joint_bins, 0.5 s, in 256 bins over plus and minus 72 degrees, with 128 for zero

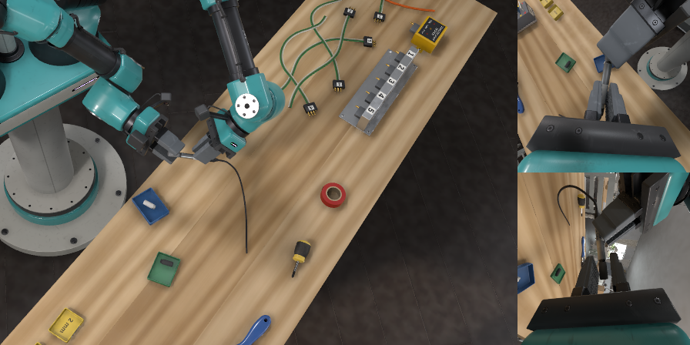R joints -42 41 120 33 -59 43, 578 101 182, 94 30 -17, 7 32 94, 22. L joints -4 35 87 29 68 -134, 615 152 174, -14 -72 -68, -83 45 -31, 11. Camera 1124 -345 1451, -27 39 -88, 64 76 14

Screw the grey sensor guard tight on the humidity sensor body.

145 118 138 50 157 169 60 128 128 128 128 128 128 0
